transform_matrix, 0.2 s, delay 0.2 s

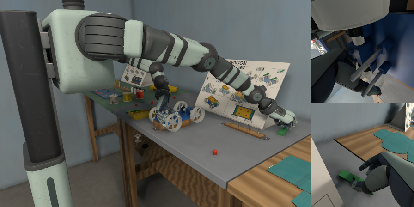R 734 -348 30, 56 16 -82, 27 -96 0, 18, tips 13 18 104, 13 61 105, 6 36 62, -9 34 56. L 376 -65 46, 23 -81 -54, 91 -1 40, 50, tips 12 3 105, 13 -80 106, 5 -38 53, -8 -37 46. Base. Camera -120 -728 374, 51 81 -28, 84 -54 -4
right matrix: 0.787 0.269 0.555 0.734 0.217 -0.963 0.158 -0.348 0.577 -0.004 -0.816 0.030; gripper: 0.018; thumb: 0.013 0.018 0.104; index: 0.013 0.061 0.105; middle: 0.006 0.036 0.062; ring: -0.009 0.034 0.056
left matrix: 0.332 0.914 0.232 0.376 0.587 -0.008 -0.809 -0.065 -0.738 0.405 -0.540 0.046; gripper: 0.050; thumb: 0.012 0.003 0.105; index: 0.013 -0.080 0.106; middle: 0.005 -0.038 0.053; ring: -0.008 -0.037 0.046
base: 0.000 0.000 0.000

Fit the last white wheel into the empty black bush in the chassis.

right index: 0.013 0.060 0.105
left matrix: 0.332 0.914 0.231 0.376 0.587 -0.009 -0.809 -0.055 -0.738 0.405 -0.540 0.046; gripper: 0.034; thumb: 0.013 -0.021 0.106; index: 0.013 -0.064 0.109; ring: -0.008 -0.037 0.047
